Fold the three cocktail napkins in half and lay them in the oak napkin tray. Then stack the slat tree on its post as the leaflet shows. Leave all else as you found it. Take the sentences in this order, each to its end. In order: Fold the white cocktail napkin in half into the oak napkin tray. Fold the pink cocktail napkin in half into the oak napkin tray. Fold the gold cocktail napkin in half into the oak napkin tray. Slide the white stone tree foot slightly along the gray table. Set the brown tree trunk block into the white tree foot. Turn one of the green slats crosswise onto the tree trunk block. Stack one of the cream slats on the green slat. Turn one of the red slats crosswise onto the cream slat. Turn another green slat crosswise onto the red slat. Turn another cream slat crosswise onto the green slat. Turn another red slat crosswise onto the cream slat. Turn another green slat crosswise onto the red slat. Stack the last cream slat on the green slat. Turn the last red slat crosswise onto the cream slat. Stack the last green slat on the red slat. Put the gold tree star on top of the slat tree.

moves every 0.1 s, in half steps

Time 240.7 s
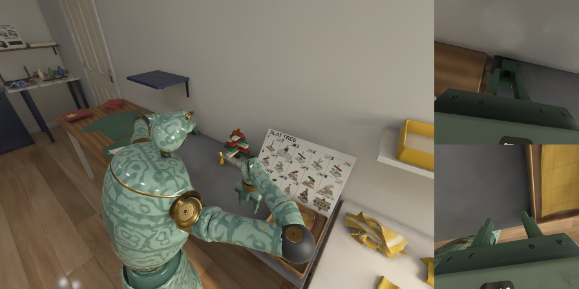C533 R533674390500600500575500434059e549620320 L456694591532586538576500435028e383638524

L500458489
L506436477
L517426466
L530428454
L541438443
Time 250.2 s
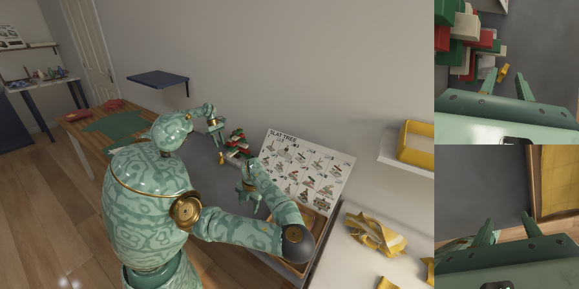C533 R533674390500600500575501434059e549620320 L505664496529589465423500436037e420637527

L501564503500530500500e511530498
L502552501500524500500
L503534499500514500500
L500516500501506498500
hold
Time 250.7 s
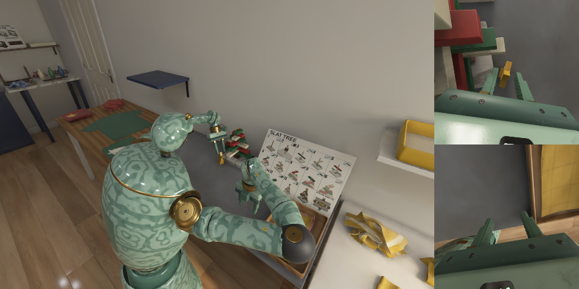C533 R533674390500600500575501434059e549620320 L506676497522589460413500451036e423643527

hold
hold
L501504498
L501512498500502500500
L501520498
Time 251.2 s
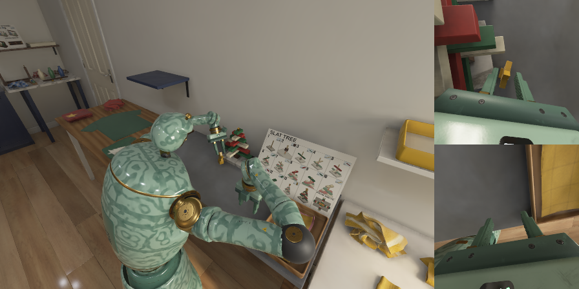C533 R533674390500600500575501434059e549620320 L506678497522589460412500452036e423644527

L501524498500504500500
L501524496
L501522498502502501500
L499516497502502501500
L499510497500502500500
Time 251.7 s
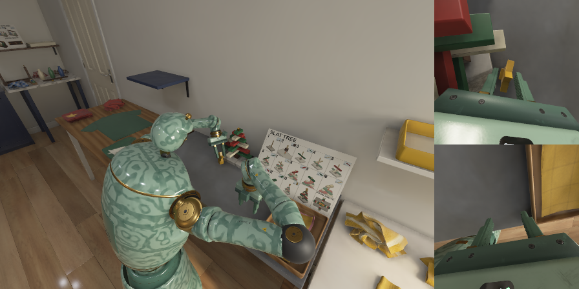C533 R533674390500600500575501434059e549620320 L506684496521589460411500454036e423647526

hold
L500502500
hold
hold
L498498499500500500493
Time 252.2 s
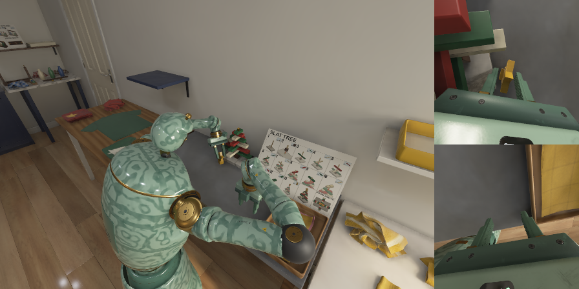C533 R533674390500600500575501434059e549620320 L506684496521589460411500454036e423647526

hold
L498498499500500500493
hold
L501498498500500500493
hold
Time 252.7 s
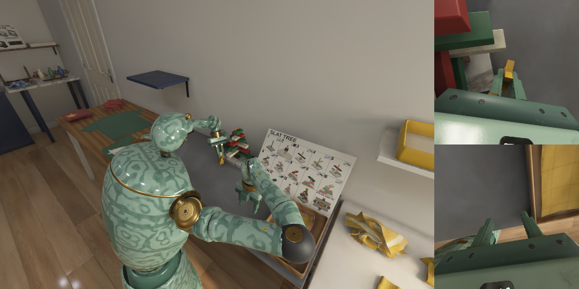C533 R533674390500600500575501434059e549620320 L506684496521589460411500454016e423647526

L498500499500500500493
L498500499
hold
hold
L499478497500500500495
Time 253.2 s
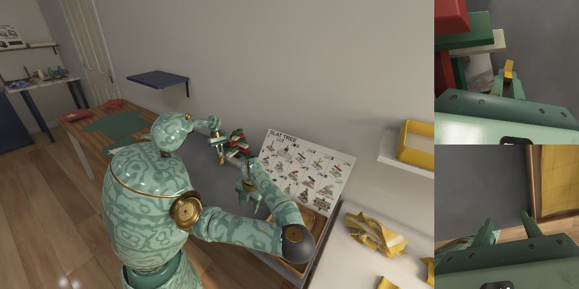C533 R533674390500600500575501434059e549620320 L506684496521589460411500454014e423647526

L497456497
L497430497
L498412499500498500500
L500402504500494500500
L504402508500490500500
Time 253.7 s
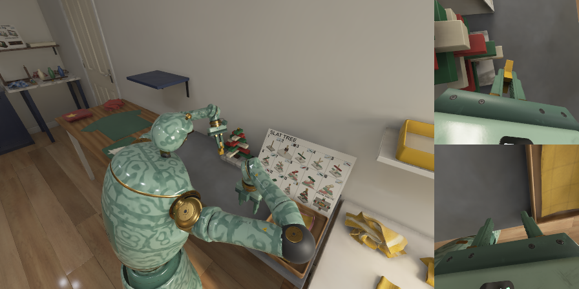C533 R533674390500600500575500434059e549620320 L506663497522589460413500451014e424637527

L506404513499484502500
L507404515499482502500
L511404517500482500500
L515406516501482498500
L526408516500482500500
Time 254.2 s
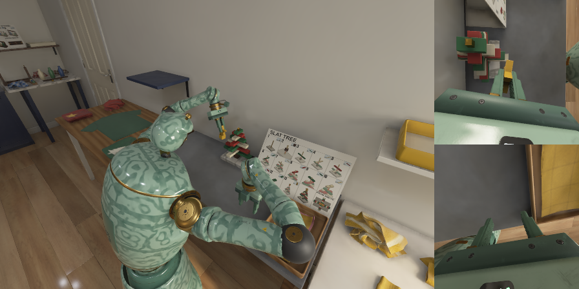C533 R533674390500600500575500434059e549620320 L509638501528589464422500438014e428623524

L535412515500484500500
L548418514500484500500
L559428513503482499500
L572456508503484499500
L576484503501486498500
